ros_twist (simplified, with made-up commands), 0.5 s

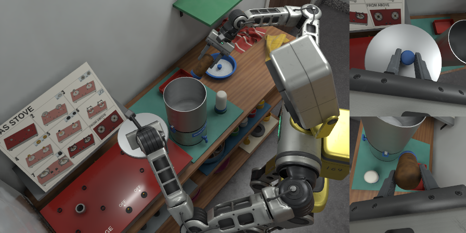R 418 -315 294, 50 45 -74, 86 -17 48, 49. L 557 93 358, 44 -51 -74, -76 -65 0, 29. Base. Camera 226 563 1276, 21 -50 -84, -96 -26 -9

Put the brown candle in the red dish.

right_twist: {linear: {x: 0.066, y: -0.069, z: -0.192}, angular: {x: 0.62, y: 0.09, z: -0.34}}
right_gripper: {position: 0.039}
left_twist: {linear: {x: 0.000, y: 0.000, z: 0.000}, angular: {x: 0.00, y: 0.00, z: 0.00}}
left_gripper: {position: 0.019}
cmd_vel: {linear: {x: 0.000, y: 0.000}, angular: {z: 0.000}}
